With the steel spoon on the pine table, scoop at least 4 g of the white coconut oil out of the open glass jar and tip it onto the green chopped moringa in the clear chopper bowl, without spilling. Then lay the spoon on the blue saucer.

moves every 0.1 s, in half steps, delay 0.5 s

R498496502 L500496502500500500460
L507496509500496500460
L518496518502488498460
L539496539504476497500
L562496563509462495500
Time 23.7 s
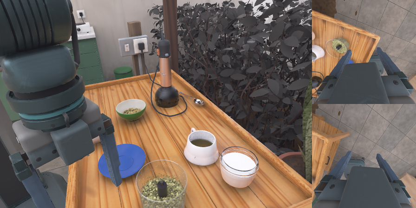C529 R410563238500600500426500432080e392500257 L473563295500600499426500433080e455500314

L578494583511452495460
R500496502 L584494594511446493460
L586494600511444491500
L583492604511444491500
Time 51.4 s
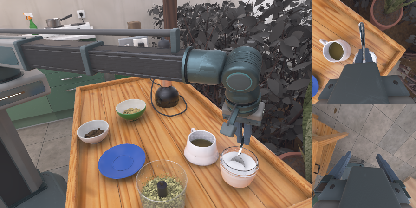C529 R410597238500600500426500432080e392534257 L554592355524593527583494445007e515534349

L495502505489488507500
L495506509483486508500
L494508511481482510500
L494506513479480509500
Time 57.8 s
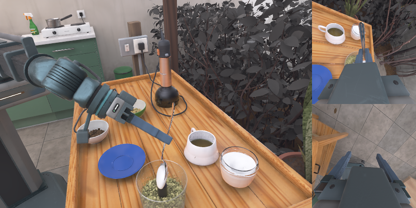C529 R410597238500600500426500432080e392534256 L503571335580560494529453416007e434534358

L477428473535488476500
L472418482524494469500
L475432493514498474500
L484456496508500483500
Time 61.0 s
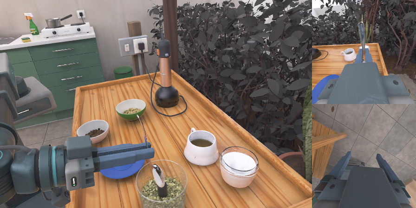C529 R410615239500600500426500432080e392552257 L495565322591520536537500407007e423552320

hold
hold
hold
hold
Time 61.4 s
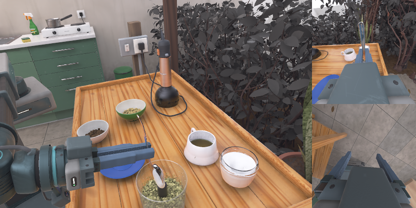C529 R410615239500600500426500432080e392552257 L495565322591520536537500407007e423552320

hold
hold
hold
hold
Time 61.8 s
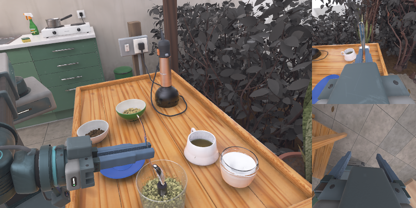C529 R410615239500600500426500432080e392552257 L495565322591520536537500407007e423552320

hold
hold
hold
hold
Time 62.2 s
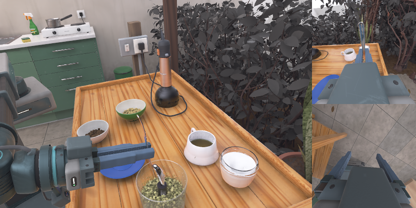C529 R410615239500600500426500432080e392552257 L495565322591520536537500407007e423552320

hold
hold
hold
hold
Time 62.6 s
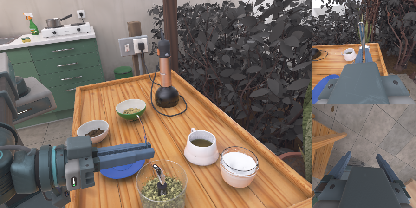C529 R410615239500600500426500432080e392552257 L495565322591520536537500407007e423552320

hold
hold
hold
hold
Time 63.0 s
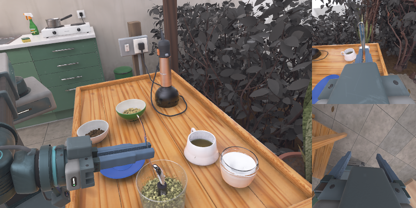C529 R410615239500600500426500432080e392552257 L495565322591520536537500407007e423552320

hold
hold
hold
hold
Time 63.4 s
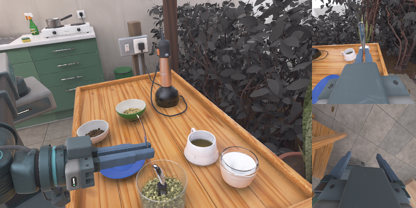C529 R410615239500600500426500432080e392552257 L495565322591520536537500407007e423552320

hold
hold
hold
hold
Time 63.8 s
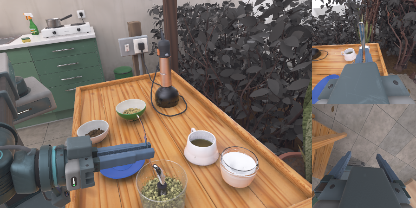C529 R410615239500600500426500432080e392552257 L495565322591520536537500407007e423552320

hold
hold
hold
hold
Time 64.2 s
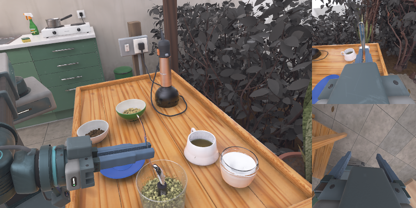C529 R410615239500600500426500432080e392552257 L495565322591520536537500407007e423552320

hold
hold
hold
hold
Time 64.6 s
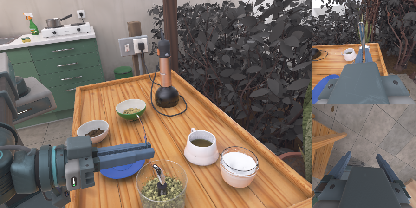C529 R410615239500600500426500432080e392552257 L495565322591520536537500407007e423552320

hold
hold
hold
hold
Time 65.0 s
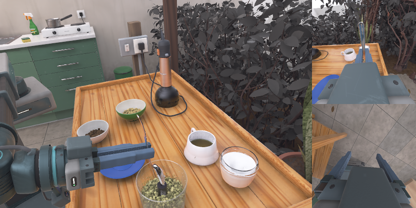C529 R410615239500600500426500432080e392552257 L495565322591520536537500407007e423552320

hold
hold
hold
hold
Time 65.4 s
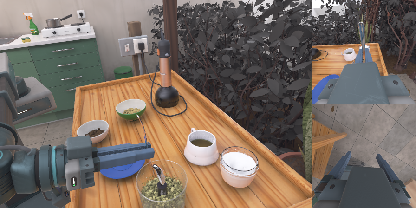C529 R410615239500600500426500432080e392552257 L495565322591520536537500407007e423552320

hold
hold
hold
hold
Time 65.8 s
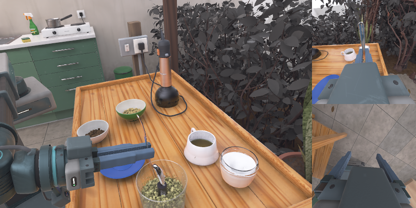C529 R410615239500600500426500432080e392552257 L495565322591520536537500407007e423552320

hold
hold
hold
hold
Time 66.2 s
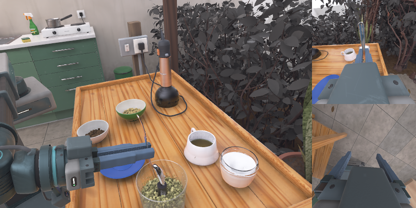C529 R410615239500600500426500432080e392552257 L495565322591520536537500407007e423552320

hold
hold
hold
hold
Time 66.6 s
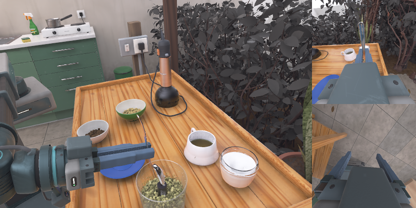C529 R410615239500600500426500432080e392552257 L495565322591520536537500407007e423552320

hold
hold
hold
hold
